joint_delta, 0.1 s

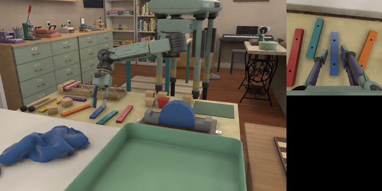R joints -34 103 99 112 114 81 -101, 782 -119 41, 52 17 -84, 32 -95 0, 39. Torso joints 577. Base. Camera 1585 623 471, -80 -49 -34, -52 86 0

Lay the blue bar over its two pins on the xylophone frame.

R502491511490511491503500 B500500500
